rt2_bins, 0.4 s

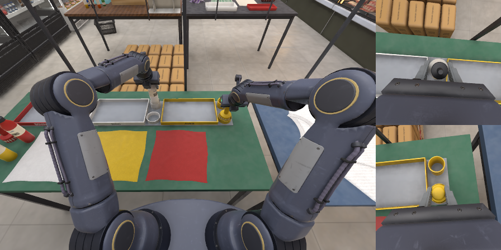R 597 -205 101, 52 0 -85, 0 -100 0, 31. L 697 188 144, 48 0 -88, 0 -100 0, 45. Base. Head 0 52. Camera 49 0 648, 61 0 -79, 0 -100 0

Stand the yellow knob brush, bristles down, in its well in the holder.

0 128 128 120 128 128 128 198 128 128 108 128 128 128 159 128 128 128 128 128
